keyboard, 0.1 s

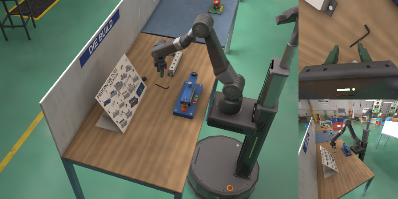R 54 1404 1608, 1 100 0, 35 0 -94, 50. Base. Camera 1493, -1 72 70, 100 2 0

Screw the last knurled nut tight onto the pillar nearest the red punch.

> a13 f6 w4 q4
